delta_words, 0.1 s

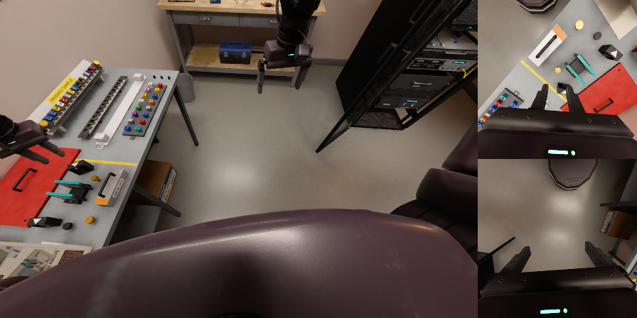R 124 331 441, 0 100 0, -99 0 -17, 110. L -601 458 264, 0 100 0, -81 0 -58, 36. Base. Camera 670, 0 87 49, 100 0 0

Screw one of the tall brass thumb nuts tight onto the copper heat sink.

R right 0 tipaway 0 L left 1 down 24 cw 3 B500500500
